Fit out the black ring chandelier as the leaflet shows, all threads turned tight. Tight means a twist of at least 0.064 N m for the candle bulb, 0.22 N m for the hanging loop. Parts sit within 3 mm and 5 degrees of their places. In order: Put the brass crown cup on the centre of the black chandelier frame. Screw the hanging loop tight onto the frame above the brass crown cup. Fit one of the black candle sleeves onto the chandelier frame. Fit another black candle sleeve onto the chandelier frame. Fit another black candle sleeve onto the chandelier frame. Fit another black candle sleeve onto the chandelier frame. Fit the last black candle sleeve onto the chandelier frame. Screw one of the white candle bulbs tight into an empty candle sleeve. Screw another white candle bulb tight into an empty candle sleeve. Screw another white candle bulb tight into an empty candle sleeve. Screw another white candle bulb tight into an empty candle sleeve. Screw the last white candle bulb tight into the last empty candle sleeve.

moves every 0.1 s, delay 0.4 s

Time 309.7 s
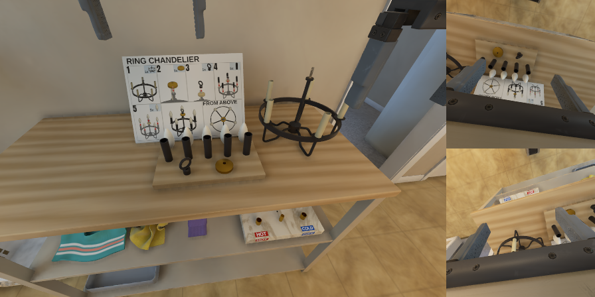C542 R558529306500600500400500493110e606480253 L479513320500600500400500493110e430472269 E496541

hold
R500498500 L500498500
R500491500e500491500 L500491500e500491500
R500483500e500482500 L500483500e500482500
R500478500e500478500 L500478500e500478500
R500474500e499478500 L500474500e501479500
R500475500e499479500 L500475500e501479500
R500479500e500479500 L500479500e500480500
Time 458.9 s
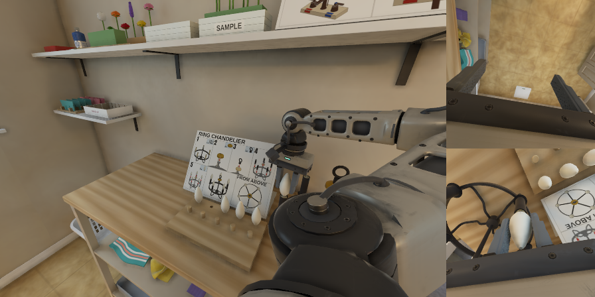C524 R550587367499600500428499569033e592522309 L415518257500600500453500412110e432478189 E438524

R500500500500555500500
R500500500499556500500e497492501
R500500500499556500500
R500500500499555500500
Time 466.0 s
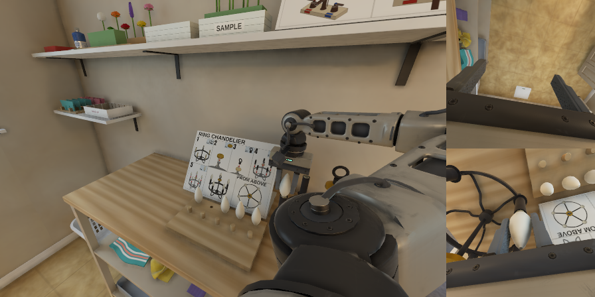C524 R550588367499600500425499566033e592522309 L415519257500600500453500412110e432478189 E438524

R500500500499555500500
R500500500499554500500
R500500500499554500500e497492501
R500500500499555500500
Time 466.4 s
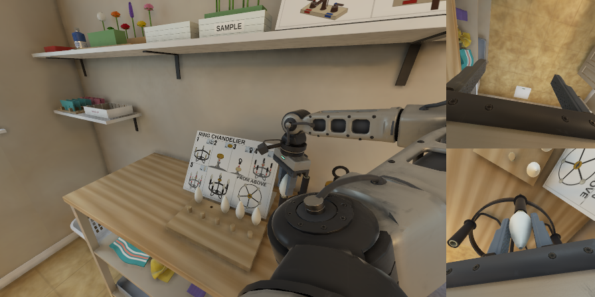C524 R550588367499600500498500600033e591519309 L415519257500600500453500412110e432478189 E438524

R500500500499555500500
R500500500500555500500e496491500
R500500500500555500500
R500500500500554500500
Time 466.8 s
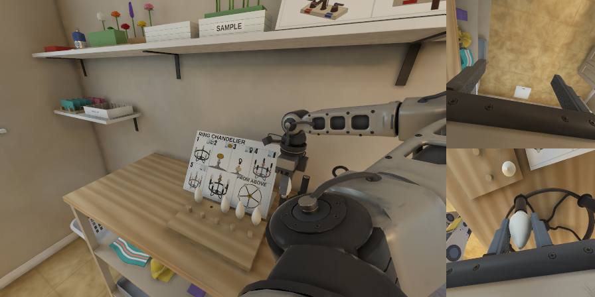C524 R550588367500600500573500568033e590515309 L415519257500600500453500412110e432478189 E438524

R500500500500554500500
R500500500499555500500e495490501
R500500500499555500500
R500500500500554500500
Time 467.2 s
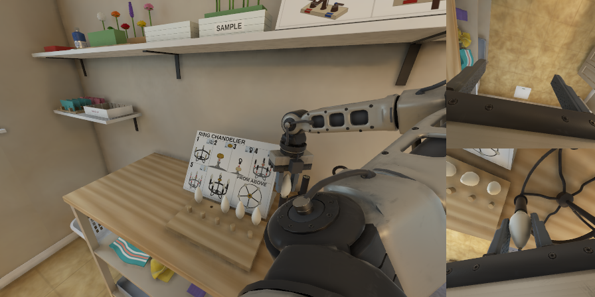C524 R550588367500600500600500491033e587510310 L415519257500600500453500412110e432478189 E438524

R500500500500552500500
R500501500500541501500e495492500
R501501500500529500500
R501501500500523500500
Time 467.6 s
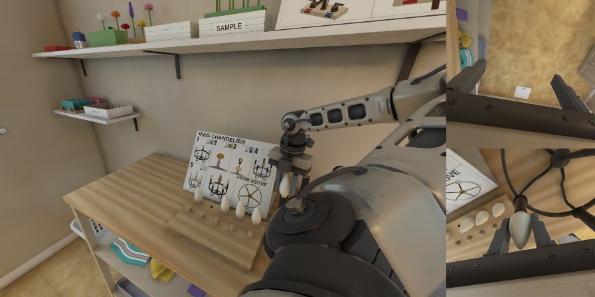C524 R550588367500600500561500421034e584504310 L415519257500600500453500412110e432478189 E438524

R500500500500520500500
R500500499500512500500
hold
hold
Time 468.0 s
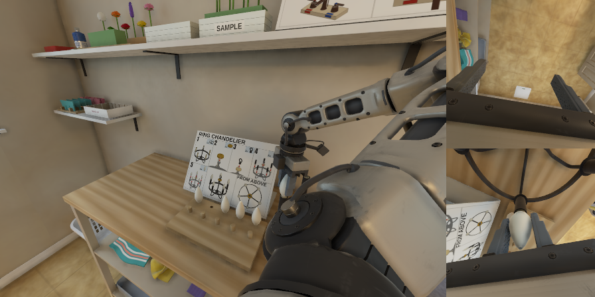C524 R550588367500600500510500400034e581501311 L415519257500600500453500412110e432478189 E438524

R500500499500501500513
hold
hold
hold
